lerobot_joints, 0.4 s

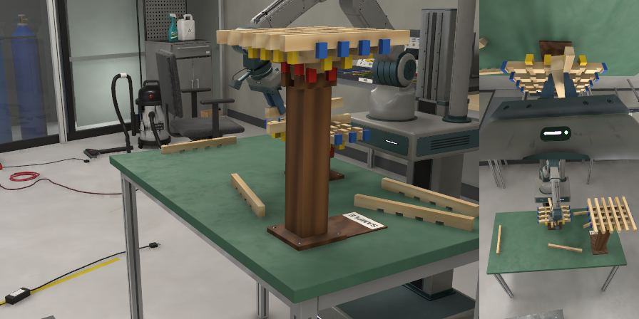R joints -14 39 -10 84 4 86 -6, 527 60 998, -48 -8 -87, 17 -98 0, 18. Torso joints 530. Base. Camera 1369 1476 1293, -44 -86 -26, -89 45 -1
{"j1.pos": -14.0, "j2.pos": 39.0, "j3.pos": -9.6, "j4.pos": 84.5, "j5.pos": 3.8, "j6.pos": 86.2, "j7.pos": -6.4, "grip.pos": 16, "t1.pos": 529.7, "forward.pos": 0.0, "left.pos": 0.0, "turn_left.pos": 0.0}

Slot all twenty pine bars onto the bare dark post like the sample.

{"j1.pos": -15.5, "j2.pos": 39.0, "j3.pos": -9.5, "j4.pos": 90.1, "j5.pos": 8.7, "j6.pos": 81.2, "j7.pos": 1.0, "grip.pos": 0, "t1.pos": 529.7, "forward.pos": 0.0, "left.pos": 0.0, "turn_left.pos": 0.0}
